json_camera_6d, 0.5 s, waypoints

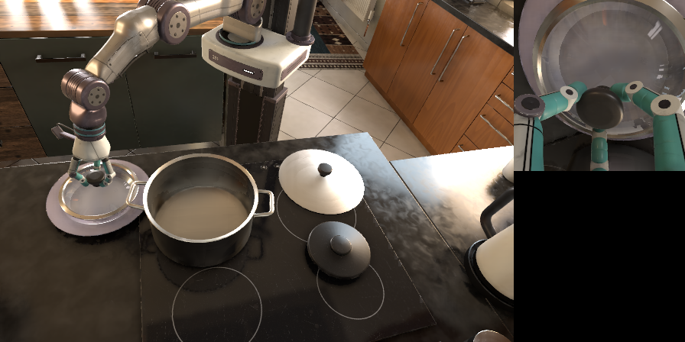R -379 20 785, -21 78 60, 74 -27 62, 25, tips 0 -20 122, 15 9 120, -17 10 122. Camera 692, 10 -68 -73
{"arm": {"position": [-0.379, 0.020, 0.785], "rotation": [-0.643, -0.569, 0.513, 0.736, -0.274, 0.619], "gripper": 0.025, "thumb": [0.000, -0.020, 0.122], "index": [0.015, 0.009, 0.120], "middle": [-0.017, 0.010, 0.122]}}

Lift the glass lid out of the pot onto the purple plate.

{"arm": {"position": [-0.382, 0.024, 0.794], "rotation": [-0.642, -0.570, 0.513, 0.737, -0.274, 0.618], "gripper": 0.010, "thumb": [0.000, -0.005, 0.115], "index": [0.001, 0.000, 0.113], "middle": [-0.001, -0.004, 0.112]}}
